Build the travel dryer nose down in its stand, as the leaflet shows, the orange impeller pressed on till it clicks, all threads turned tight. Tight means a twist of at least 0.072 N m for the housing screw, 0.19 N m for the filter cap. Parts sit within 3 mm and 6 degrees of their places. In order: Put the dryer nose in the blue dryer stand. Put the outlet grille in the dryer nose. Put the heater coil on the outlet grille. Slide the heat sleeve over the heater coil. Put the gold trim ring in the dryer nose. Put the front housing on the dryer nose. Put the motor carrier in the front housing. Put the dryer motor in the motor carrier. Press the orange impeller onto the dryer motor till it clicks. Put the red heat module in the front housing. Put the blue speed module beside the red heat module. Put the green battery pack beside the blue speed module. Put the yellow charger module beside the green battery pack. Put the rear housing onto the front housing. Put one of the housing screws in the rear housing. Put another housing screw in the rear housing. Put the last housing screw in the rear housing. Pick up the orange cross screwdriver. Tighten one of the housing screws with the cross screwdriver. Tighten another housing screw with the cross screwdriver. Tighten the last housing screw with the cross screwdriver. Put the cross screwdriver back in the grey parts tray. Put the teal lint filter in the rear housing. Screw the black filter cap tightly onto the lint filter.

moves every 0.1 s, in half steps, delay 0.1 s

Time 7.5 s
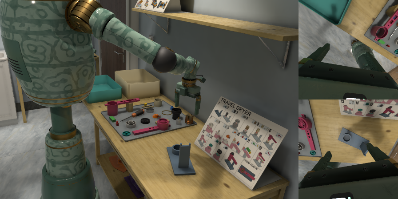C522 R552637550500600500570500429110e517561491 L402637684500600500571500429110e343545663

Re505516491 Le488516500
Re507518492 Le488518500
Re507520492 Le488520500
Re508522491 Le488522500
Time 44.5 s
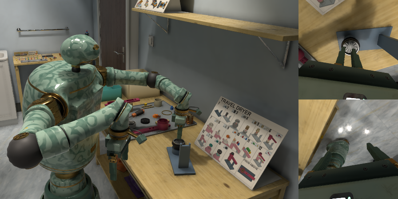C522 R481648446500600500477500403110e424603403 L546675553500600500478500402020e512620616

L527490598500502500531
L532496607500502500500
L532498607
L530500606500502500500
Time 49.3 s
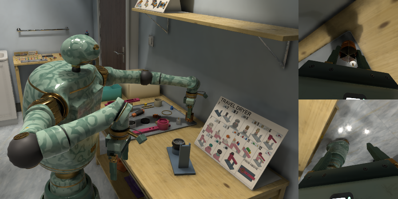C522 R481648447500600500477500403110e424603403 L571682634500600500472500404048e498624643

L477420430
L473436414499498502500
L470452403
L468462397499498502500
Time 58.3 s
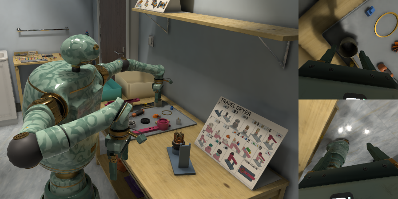C522 R481648447500600500477500403110e424603403 L524691704500600500472500404071e462615671

L500514500
hold
hold
L500498500500500500479
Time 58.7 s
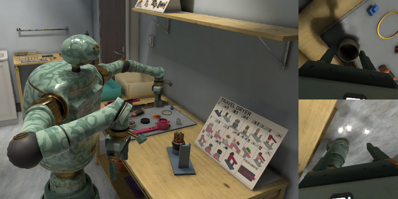C522 R481648447500600500477500403110e424603403 L524692704500600500472500404071e463616670

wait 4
L498498499500500500493
L498498499500500500504
hold
L500500500
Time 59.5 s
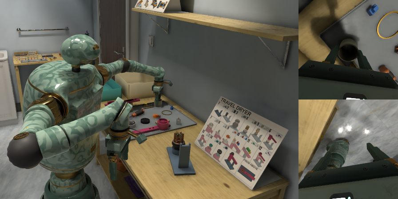C522 R481648447500600500477500403110e424603403 L524692704500600500472500404056e463616670

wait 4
L500478491
L502456476
L504442447
L509442423
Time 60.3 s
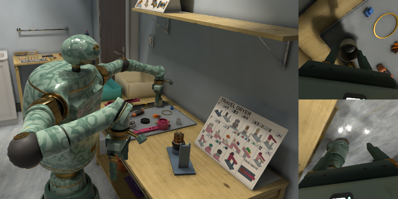C522 R481648447500600500477500403110e424603403 L524688702500600500472500404056e461614671

L512448406497498501500
L514454398
L514462393
L512466392
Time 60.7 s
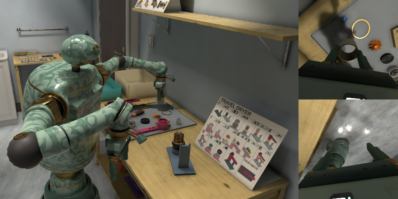C522 R481648447500600500477500403110e424603403 L527676681501600500473500404056e455610673

L514470389499498502500
L514474389
L514476389
L514478389
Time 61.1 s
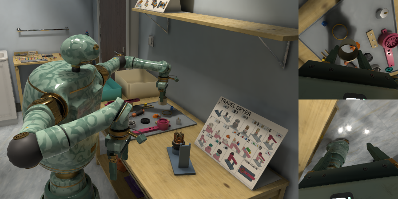C522 R481648447500600500477500403110e424603403 L530671661500600501474501403056e457611672

L514478389
L514480389497498501500e552510481
L516480390e558506475
L516480390e563506469
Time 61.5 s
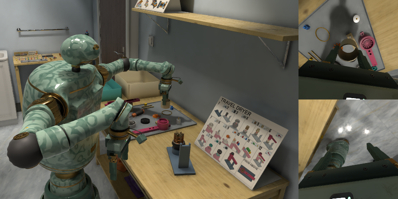C522 R481648447500600500477500403110e424603403 L533666638500600500474500403056e466613669

L514484389e566508464
L514486389500498500500
L513486391
L513486391
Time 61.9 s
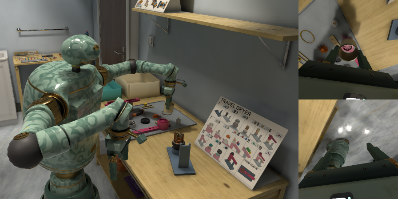C522 R481648447500600500477500403110e424603403 L536662612500600500476500403056e484615659

L514486389
L514488389499498502500
L514490389
L514490389
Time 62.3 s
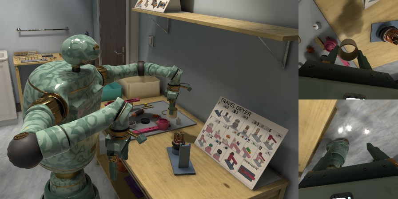C522 R481648447500600500477500403110e424603403 L539660592500600501476501403056e495614649

L514492389
L514492389
L515496391498498499500
L515498396
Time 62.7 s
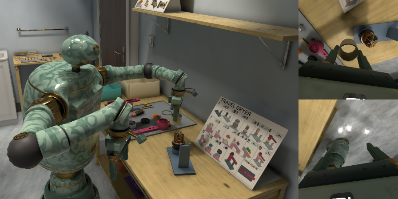C522 R481648446500600500477500403110e424603403 L543658566499600501477501403056e509612626

L510504416
L506508444
L503508474
hold
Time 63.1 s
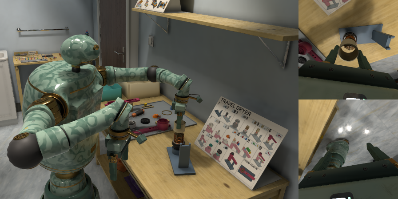C522 R481648446500600500477500403110e424603403 L545659550499600500477500403056e512612615

L500500500
hold
hold
L499502502501500498500
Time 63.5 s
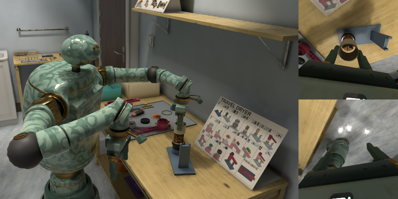C522 R481648446500600500477500403110e424603403 L545660550500600500477500403056e512612615

L498508503
L498510503
L499510502
L498510499
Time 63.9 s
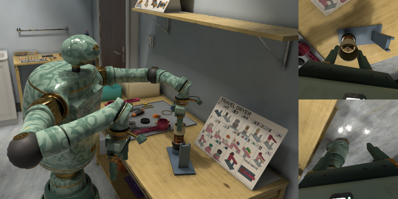C522 R481648446500600500477500403110e424603403 L545662550500600500478500403056e512613615

L498512499
L499512502
L499510502
L500510500
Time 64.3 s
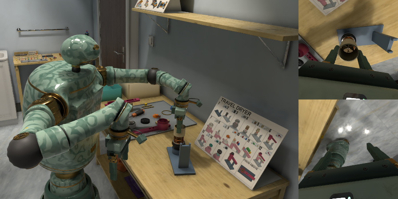C522 R481648446500600500477500403110e424603403 L545664550500600500477500403056e512615615

L498510499
L498510499
L499510502
L499512502
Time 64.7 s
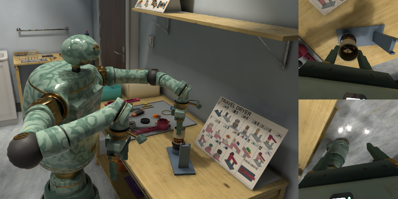C522 R481648446500600500477500403110e424603403 L545666550500600500477500403056e512616615

L499512502
L500510500
L500510500
L498510499499500497500
